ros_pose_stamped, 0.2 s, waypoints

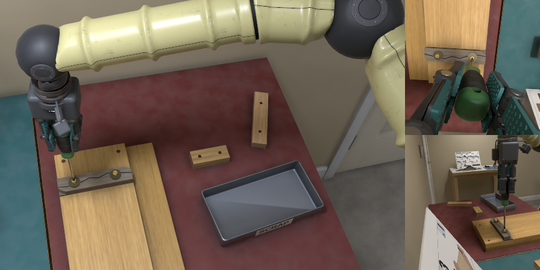R 846 95 233, 1 0 -100, 61 79 1, 31. Base. Camera 274 316 1099, 39 -41 -82, -64 -77 8
pose: {position: {x: 0.8458, y: 0.0953, z: 0.2334}, orientation: {x: 0.323, y: 0.946, z: 0.002, w: 0.005}}
gripper: {position: 0.0308}
base: {forward: 0.0000, left: 0.0000, turn_left: 0.000}

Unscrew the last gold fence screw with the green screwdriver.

pose: {position: {x: 0.8460, y: 0.0941, z: 0.2361}, orientation: {x: 0.179, y: 0.984, z: 0.002, w: 0.004}}
gripper: {position: 0.0000}
